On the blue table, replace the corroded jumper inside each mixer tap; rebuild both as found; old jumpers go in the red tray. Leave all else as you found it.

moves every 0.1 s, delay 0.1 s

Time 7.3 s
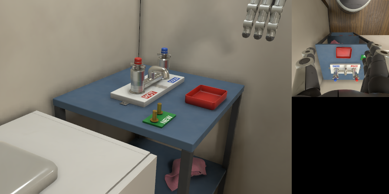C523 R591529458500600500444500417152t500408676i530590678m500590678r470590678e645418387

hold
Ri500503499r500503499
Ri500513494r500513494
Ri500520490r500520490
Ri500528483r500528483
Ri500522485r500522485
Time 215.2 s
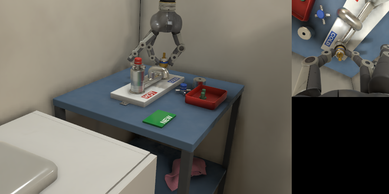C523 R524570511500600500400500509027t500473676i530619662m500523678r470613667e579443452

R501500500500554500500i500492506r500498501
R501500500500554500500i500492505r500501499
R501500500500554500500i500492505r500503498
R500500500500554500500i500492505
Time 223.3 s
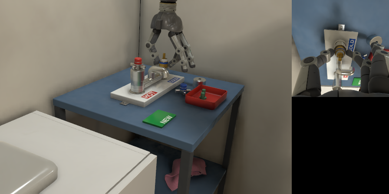C523 R524571511500600500589500455036t500469676i530599675m500528678r470595676e550452429

R500500500500447500500i500519487r500517490
R500500501500446500500r500514490
R500500500500446500500i500509492r500512491
R500499500500446500500i500506495r500511491
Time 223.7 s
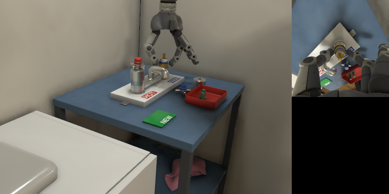C523 R524571511500600500595500532038t500468676i530618663m500529678r470613666e557448434

R500500500500446500500i500505496
R500499500500446500500
R500500500500446500500r500504496
R500500500500446500500
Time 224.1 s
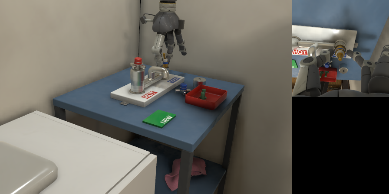C523 R524570511500600501549499587038t500468676i530624657m500530678r470622660e564444440

R500500500500446500500
R500500500500446500500
R500500500500447499500
R500500500500447499500
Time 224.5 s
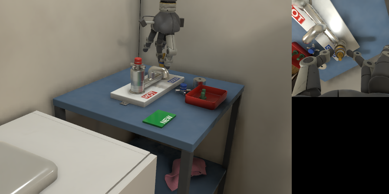C523 R524570511500600501459499591038t500468676i530625657m500530678r470622660e571443446

R500500500500446500500
R500499500499447500500
R500499500500451499500
R500500499500456500500
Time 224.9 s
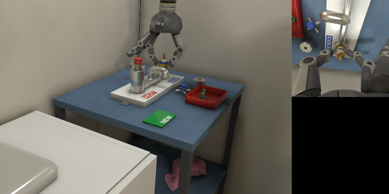C523 R524570511500600501409499541038t500468676i530625657m500530678r470622660e577443451

R500501499500466500500
R501500500500478500500
R500500500500489500500
hold
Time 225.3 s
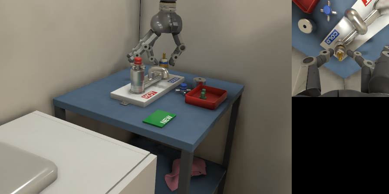C523 R524570511500600501402500479038t500468676i530625657m500530678r470622660e581443454

hold
Rt500504500m500495500r500503497
R500500500500501500500m500494500
R500500500500502500500t500504500
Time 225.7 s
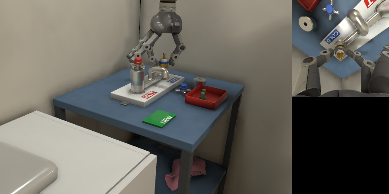C523 R524570511500600501403500477037t500468676i530625657m500529678r470622660e581443454

R500500500500503500500t500504500m500494500
R500500500500504500500t500504500m500499499
R500500500500506500500t500500501m500498499
R500500500500515500500t500503499i500499501m500493498r500503498
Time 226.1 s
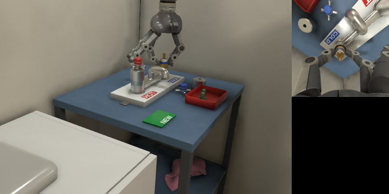C523 R524570511500600501402500482028t500473676i530625657m500524678r470621660e581443454

R500500500500526500500t500506498i500495504m500487496r500499501
R500500500500539500500t500509497i500491508m500484495r500494505
R500500500500549500500t500509497r500492506
R500499500500553500500t500510497i500492506m500485495r500491507
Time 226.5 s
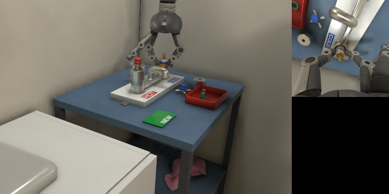C523 R524571511500600501404500529026t500473676i530619662m500523678r470619662e578443452

R501499500500554500500i500492506r500493505
R501500500500554500500i500492506r500492505
R501500500500554501500i500492505r500494504
R501499500500554501500t500509497i500496502r500494504
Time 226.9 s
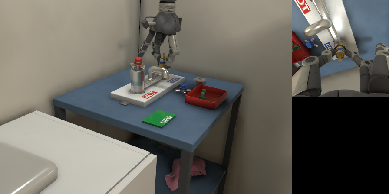C523 R524571511500600500457500590026t500473676i530610669m500523678r470608670e571443446

R500499500500554500500r500494503
R500500500500554500500i500496502r500496502
R500499500500554500500i500494503r500498501
R501499500500554500500i500493504r500496502
